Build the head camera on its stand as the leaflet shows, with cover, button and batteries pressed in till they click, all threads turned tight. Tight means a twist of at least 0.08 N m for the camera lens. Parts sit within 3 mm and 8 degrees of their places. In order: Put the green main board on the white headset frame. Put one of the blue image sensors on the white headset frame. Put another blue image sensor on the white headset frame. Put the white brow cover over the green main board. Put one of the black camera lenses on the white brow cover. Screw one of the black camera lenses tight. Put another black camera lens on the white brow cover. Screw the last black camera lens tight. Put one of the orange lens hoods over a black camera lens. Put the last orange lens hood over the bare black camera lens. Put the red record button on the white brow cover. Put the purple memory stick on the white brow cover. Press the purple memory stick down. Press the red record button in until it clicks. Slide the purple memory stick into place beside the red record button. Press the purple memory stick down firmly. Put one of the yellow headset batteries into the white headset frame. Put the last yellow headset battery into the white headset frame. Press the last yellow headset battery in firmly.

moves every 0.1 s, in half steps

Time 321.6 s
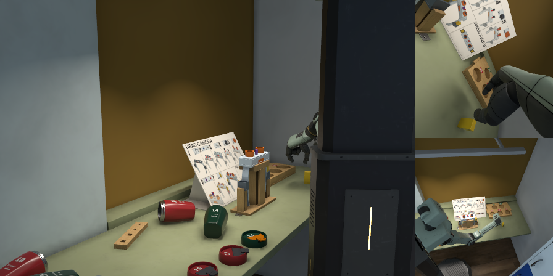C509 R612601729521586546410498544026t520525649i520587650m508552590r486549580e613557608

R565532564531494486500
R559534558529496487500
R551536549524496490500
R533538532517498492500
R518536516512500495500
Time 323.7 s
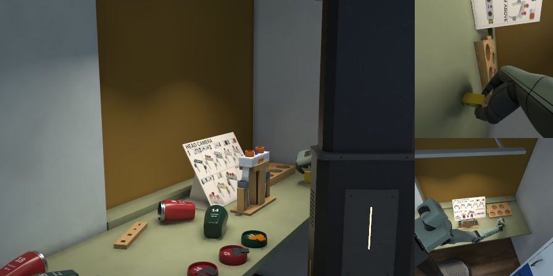C509 R625620743528572564409498541016t520531649i520580650m508552590r486549580e620548618

Rt500504500i501494500
Rt500502499i500496499
Rt500510498i501490497m500500497r500500497
R500498500t501518495i502483494m500499496r500500496
R500492500t502521494i503481494m500500496
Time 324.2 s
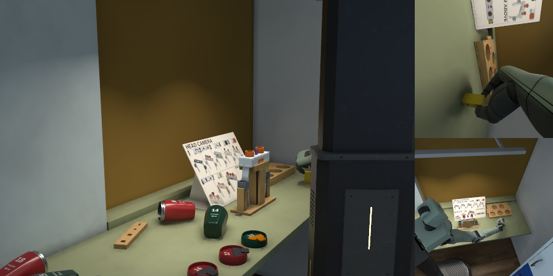C509 R625620743528572564409498541013t520532649i521576650m508552587r486549577e620549618

R500482500t502521494i503481494m500500496r500500497
R501476498m500500496r500500497
R500470500m500500496r500500497
R500470500m500500496r500501497
R500480500m500500496r500501497
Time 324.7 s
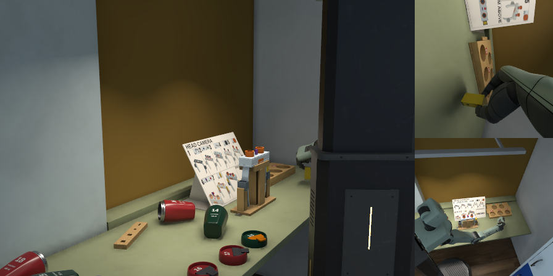C509 R625613743528572564409498541012t520533648i521576650m509552581r486549572e619551616

hold
Rm500501497r500501497
hold
R498494499
R493470494500502500500m500501499r500501499
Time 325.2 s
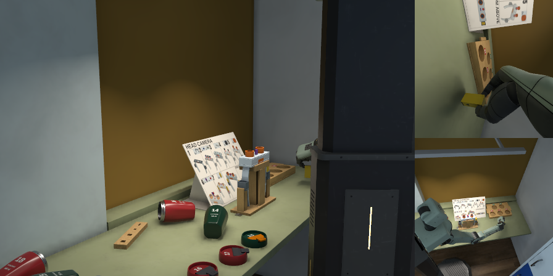C509 R625611743528572564409498541012t520533648i521576650m509553576r486551568e619551615

R487446488
R472440474502504501500
R457450459502506499500
R450458449502506499500
R444460441502506499500
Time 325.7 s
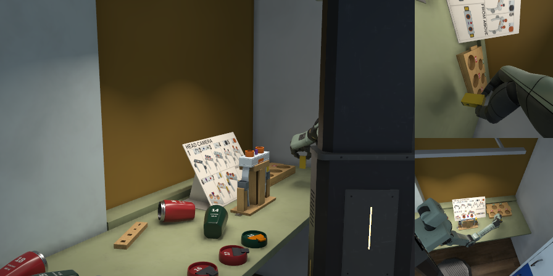C509 R615597733531571564411498545013t520533648i521576650m509554576r486551568e613560603

R438462433502506499500
R439450429502504499500
R443434428502504499500
R445424429502504499500
R445424431
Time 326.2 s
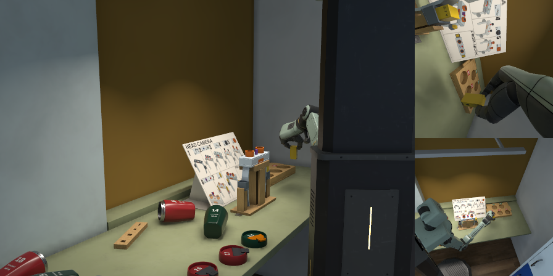C509 R601582715534569564413498549013t520533648i521576650m509554576r486551568e606568586

R441428428500502500500
R440434425
R437438422498504501500
R435444420495506503500
R432450417493508504500
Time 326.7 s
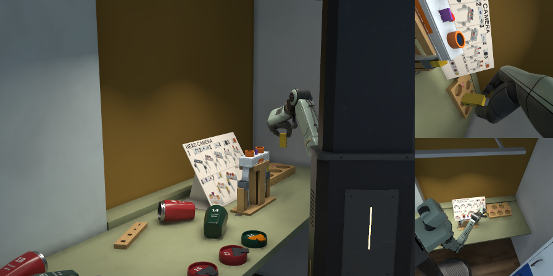C509 R582563692536570562415497552013t520533648i521576650m509554576r486551568e601571576

R431454419490510506500
R428460416490512507500
R426464415488512507500
R426468415487510509500
R424474414487510509500
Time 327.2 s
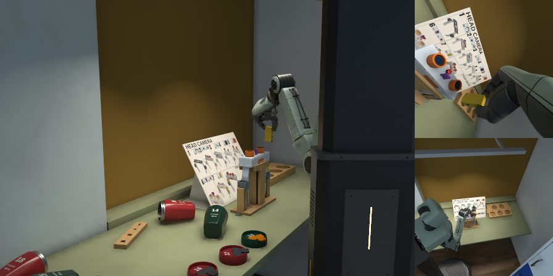C509 R565553670537577552421497561013t520533648i521576650m509554576r486551568e595571573

R425482413487508509500
R425490411487508509500
R425502411488506507500
R425514411490502506500
R431536414495500505500
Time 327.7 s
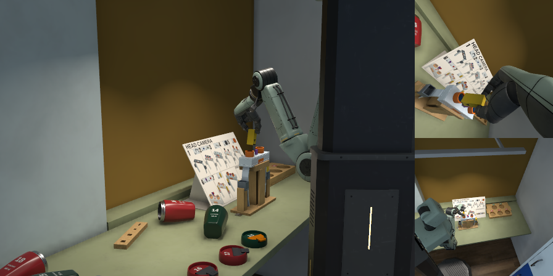C509 R545552645534584542425497566013t520533648i521576650m509554576r486551568e588571569

R441560423498498501500
R457582453508490492500
R471598484521482483500
R487598501521484483500
R498588506516488488500
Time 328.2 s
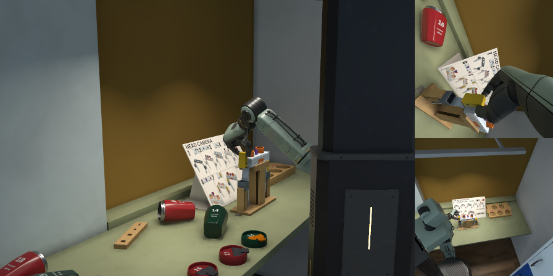C509 R535576636537574555419497558013t520533648i521576650m509554576r486551568e603574554

R500572506510492493500
R501554502
R502532501
hold
hold
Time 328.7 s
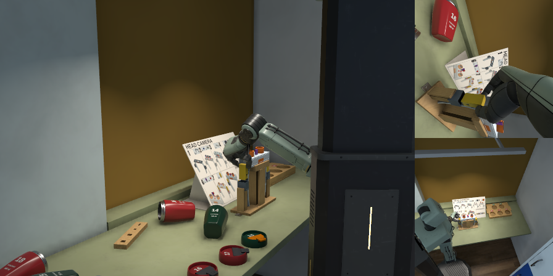C509 R535585636538572559417497556013t520533648i521576650m509554576r486551568e610573550

hold
R499502502498498501500
R499506502496496501500
R502506501
R500506500
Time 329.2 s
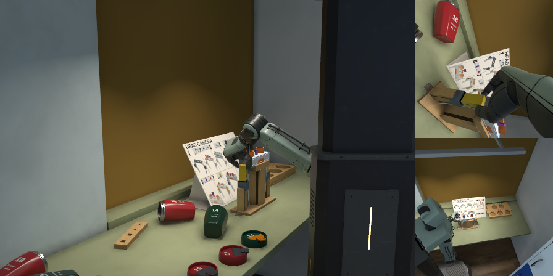C509 R535587636536573558416498555013t520533648i521576650m509554576r486551568e611573549

R500506500
R500504500
R500504500
R500504500
hold
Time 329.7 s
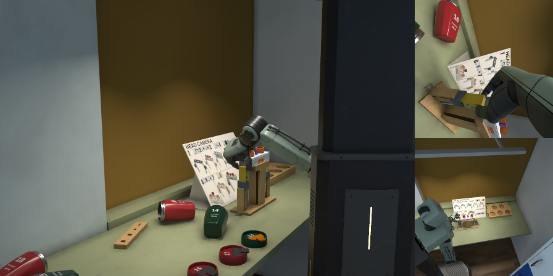C509 R535588637536573558416498555013t520533648i521576650m509554576r486551568e611573549

hold
hold
R500506500
R500512500
R500516500
R500518500
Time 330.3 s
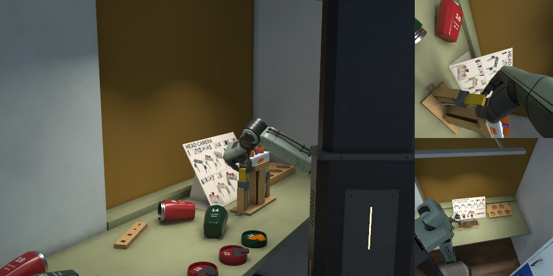C509 R535590637536573558416498555013t519533648i521576650m509554576r486551568e612573549

R501520498
R501522498
R500518500
R502520499
Rt505520495
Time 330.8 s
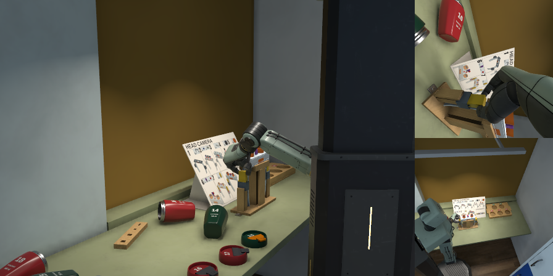C509 R535593636536573559417497555012t517534648i521577650m509554576r486551568e613573548

R502518501
Rt504519495i503479493
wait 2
R501512502
R501508502
hold
R500510500
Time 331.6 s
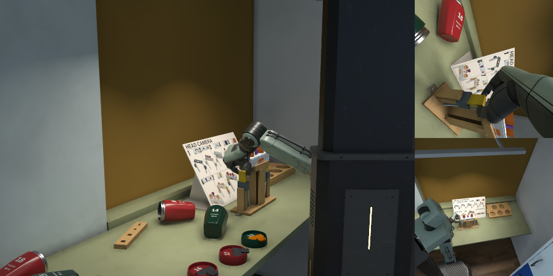C509 R534593636536573558417497555012t517534648i521577650m509554576r486551568e612573548

R502512499
hold
R504514499
hold
R504514501
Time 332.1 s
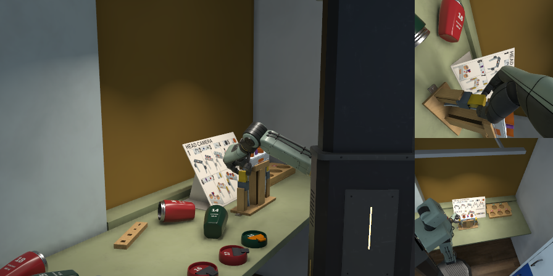C509 R534593636536573559417497555012t517534648i521577650m509554576r486551568e613573548

R503516503
hold
R501516502
hold
R502516501
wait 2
R502512501
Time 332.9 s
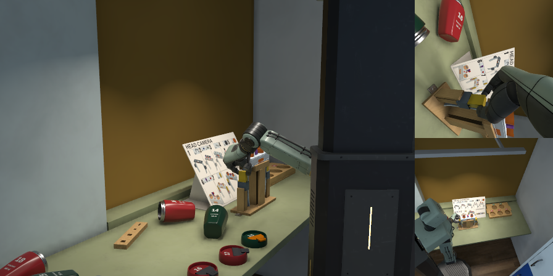C509 R535593636536573559417497555012t517534648i521577650m509554576r486551568e613573548

R499508502
hold
R501510498
R502512499
R502512499
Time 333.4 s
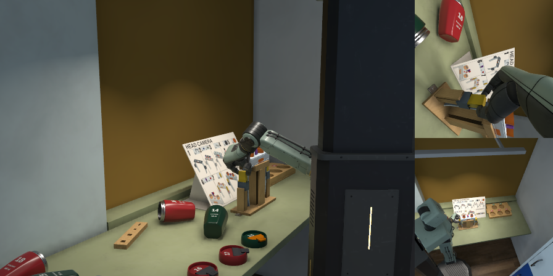C509 R534593636536573558417497555012t517534648i521577650m509554576r486551568e613573548

R504512499
R504514501
hold
R504516501
R503516503
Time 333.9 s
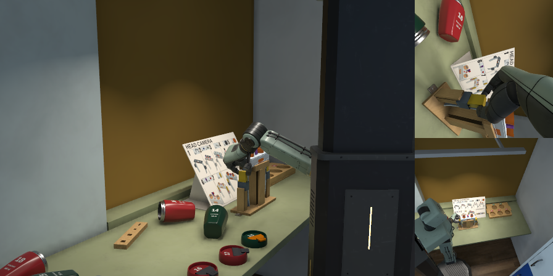C509 R535593637536573559417497555012t517534648i521577650m509554576r486551568e613573548

R501516502
hold
R502516501
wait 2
R502512501
R499508502
R500508500
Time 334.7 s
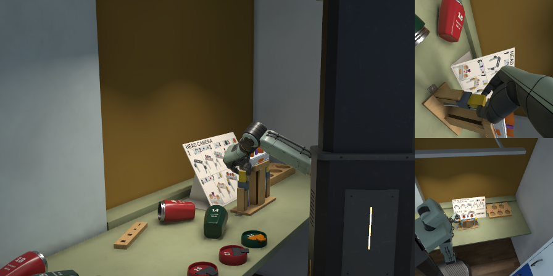C509 R534593637536573558417497555012t517534648i521576650m509554576r486551568e612573548

R501510498
R502512499
R502512499
hold
R504514499
R504514501
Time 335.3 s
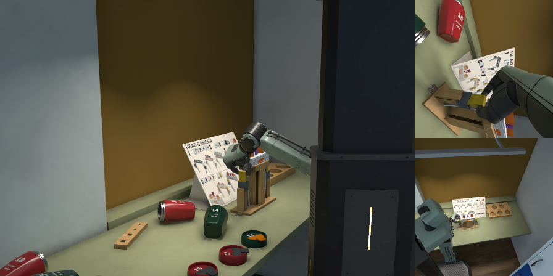C509 R535593636536573559417497555012t517534648i521577650m509554576r486551568e613573548

R503516503
hold
R501516502
R502516501
hold
R502516501
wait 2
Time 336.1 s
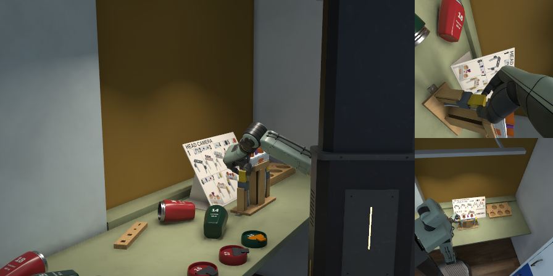C509 R535593637536573559417497555012t517534648i521576650m509554576r486551568e613573548

R502520501t505530490i506470488m500500501
R502522501t507539484i508461482
R502524499t508539484i504460481
R502526499t508539484m500500499
R503524503i506460481
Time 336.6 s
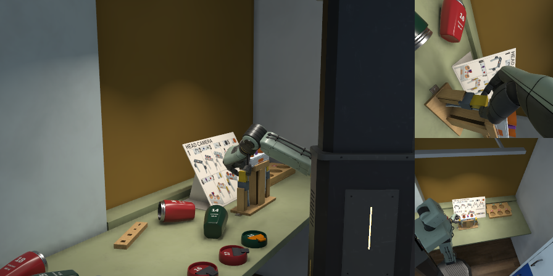C509 R534595636536573559417497555011t511535647i521576650m509554576r486551568e613573548

R505526504
hold
R505524505496498499500
hold
hold
R505528504
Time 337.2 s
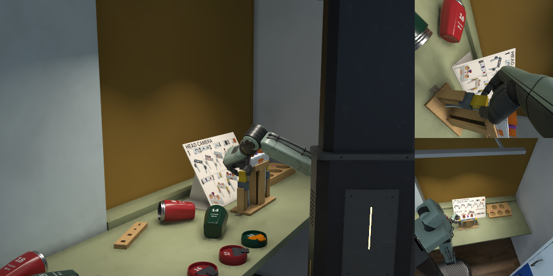C509 R534595636535573559417496555011t510536647i521576650m509554576r486551568e614573548

R505530504
R505534504
R507536504
hold
hold
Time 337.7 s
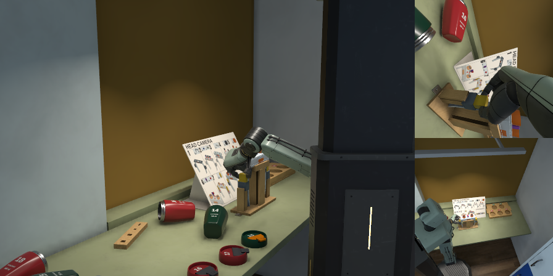C509 R535597636535573559417496555011t511535647i521576650m509554576r486551568e614573547

hold
R502514507
R502510509t509530490i505469487
R502506507t503511498i501489497
R501504504t499500500i499500500
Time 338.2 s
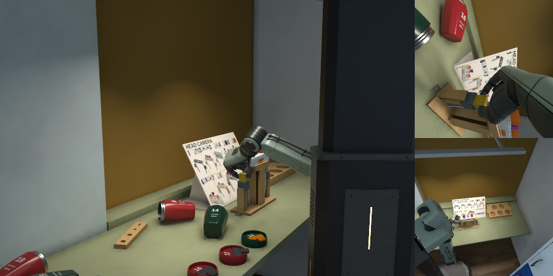C509 R535596636535573558416497555012t513534647i524576650m509554576r486551568e614573547

R501504504i498501500
Rt499500499i499501500
hold
R501500502t499498499i499502499
R499496502t502494500i499507499m500499504r500499503
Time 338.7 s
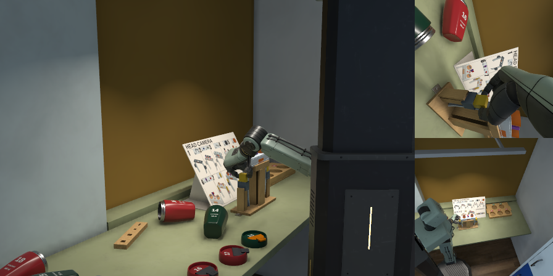C509 R535597636536573558416498555016t511532647i521579650m509554576r486551568e614573548

R499492502t506494501i499507499m500499507r500498507
R500488500t506497502i499504501m499500507r500497508
R501484498t505500502m499500507r500499506
R500478500t503501501m500500506r500500505
R500476500i500499500m500499504r500500503
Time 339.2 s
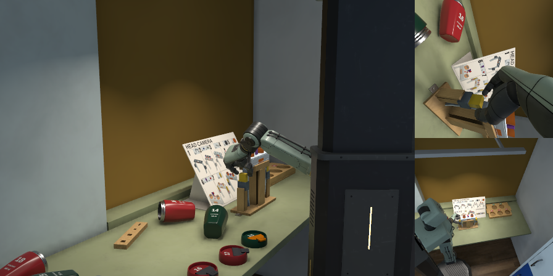C509 R535593637536573558416498554023t519527649i520586650m508553586r486549578e613573548

R500474500m500500503
R500476500r500500501
R501490498
R501504496m500500501
R501508498
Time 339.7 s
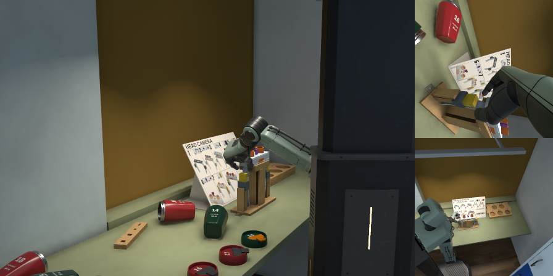C509 R535589636536573558416498555023t519527649i520586650m508552589r486549580e612573549

hold
hold
Rt500503500i500497500
Rt500506500i500494500
Ri500493500
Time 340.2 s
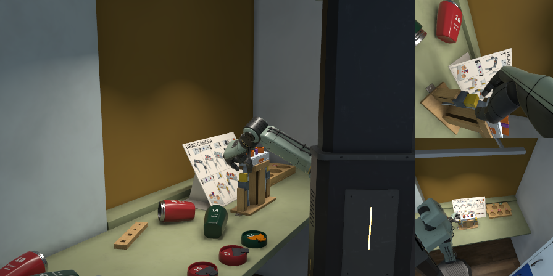C509 R535589636536573558416498555016t519531649i520582650m508552589r486549580e612573549

Rt500505500i501493500
Rt500505500i501493500
Rt500505500i501493500
Rt500505500i501493500
Rt500505500i501493500
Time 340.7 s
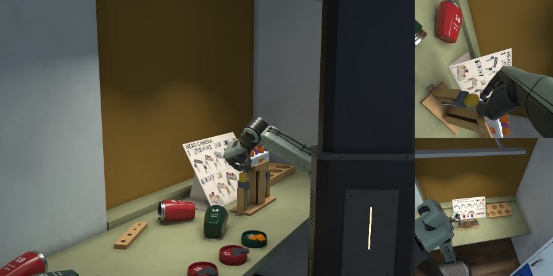C509 R535589636536573558416498555003t519539649i522570651m508552590r486549580e612573549

Rt500505500i501493500
Rt500505500i501493500
Rt500505500
Rt500506500
Rt500506500
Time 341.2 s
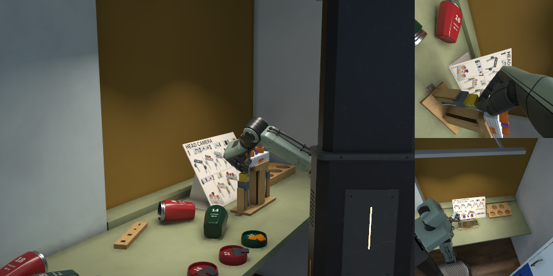C509 R535589636536573558416498555000t520546649i523563651m508552590r486549580e612573549

R500506500t500505498i500494498
R500510500t502516494i503483494m500500497r500500497
R500510500t501511496i502488496m500499496r500500496
R502510499t500504499i500496499m500500496
R501512498t500502499i499500500m500500496r500500497
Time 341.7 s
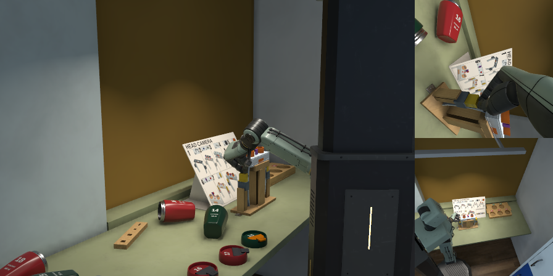C509 R535590636535573558416497555000t519547649i522561650m508552585r486549576e612573548

Rt500502499r500501498
Rt501504499i501499500m500501500r500501500
Rt501505498i501497499r500501500
Rm500500499r500500499
R502514499i501498499
R502520499t500504499
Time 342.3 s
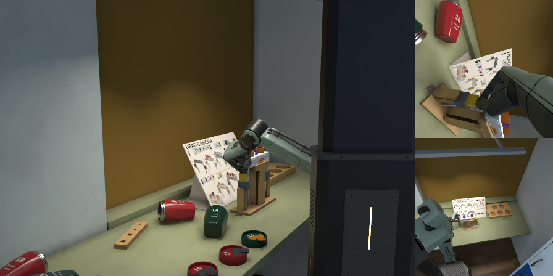C509 R535590636535573559416496555000t519547648i522562650m508552583r486550574e613573548

R502524499
R502528499
R502532499
R504536499t501503499
hold
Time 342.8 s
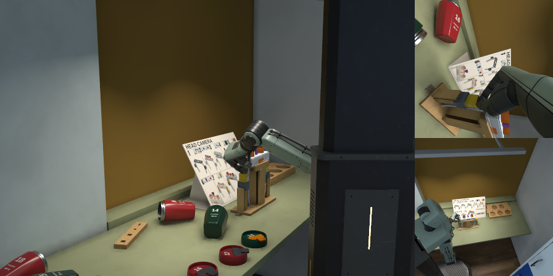C509 R535590636534572560416495554000t519548648i522563650m508552583r486549574e613573548

hold
hold
R501526502
R501518502
R501508502t501499499i501500500m500500501r500500501
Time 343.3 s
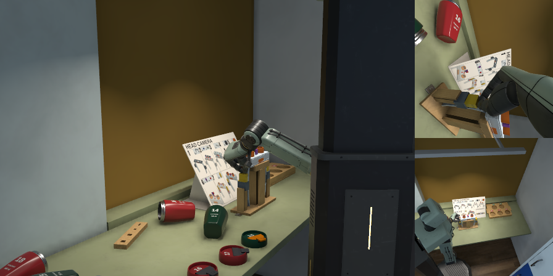C509 R535590636535573559416496554000t519548648i522563650m508552583r486549574e613573548

R502500501t500494500i500507501m500500505r500499504
R502492501t500491500i499510500m500500507r500499506
R502482501i499510500
R500476500t500497501
R500476500t500498500i499503500
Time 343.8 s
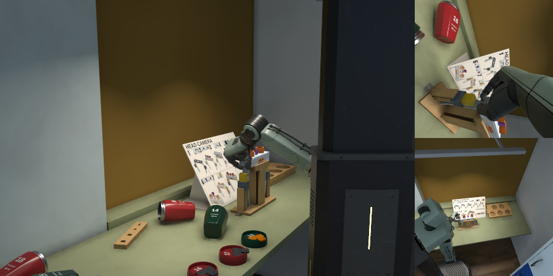C509 R535586636536573558416498554005t519539648i522574650m508552590r486548580e611573549

R498466499500494500500t501496500i499505500
R496456499500488500500t500492500i498508500
R492454498501480498500t500490500i498510500
R488458497499472498500t500490500i499511500
R485462496499468498500t500490500i499510500
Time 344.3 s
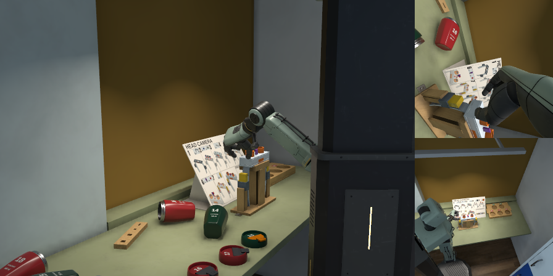C509 R532575635525573563408499538024t519527648i520587650m508552590r486548580e609573550

R481466495501468498500
R479470494500468500500
R481470495500470500500
R481472495500474500500
R481476495498478499500
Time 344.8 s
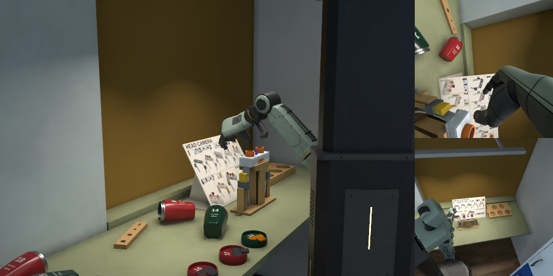C509 R526566634507573568401500511031t519522648i519591650m508552590r486548580e606573552

R486486498
hold
R500502500500500500500
hold
R504496501500498500500
